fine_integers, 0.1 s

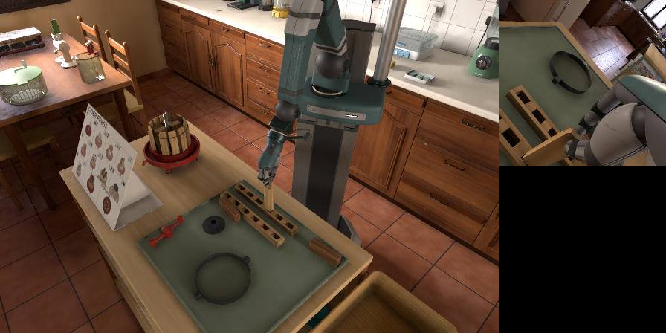R 466 -101 975, 4 -1 -100, 96 -28 4, 0, tips 15 36 124, 16 57 125, 7 44 67. Base. Camera 1263 148 1715, -72 -28 -63, -35 94 -2
46560,-10068,97536,24903,18642,428,0,1526,3646,12394,1594,5666,12538,662,4403,6698,0,0,0

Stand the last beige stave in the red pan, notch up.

46704,-13141,99230,25531,17756,410,36,1550,4184,12229,1625,5101,12352,657,4394,6670,-1,0,-2
